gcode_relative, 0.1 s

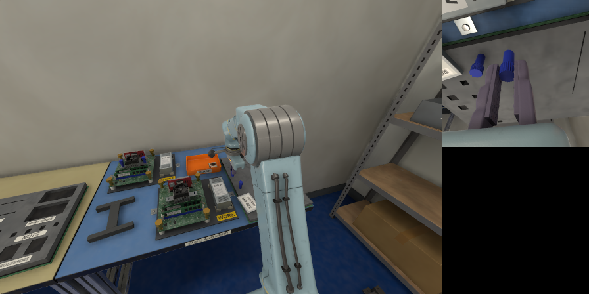R 543 -43 69, 0 0 -100, 100 0 0, 15. Camera 26 160 528, 82 -23 -53, -28 -96 0

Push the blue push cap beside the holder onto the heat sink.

G91 G1 X-6.2 Y21.9 Z6.1 A0.0 B0.0 C0.0 S0.0
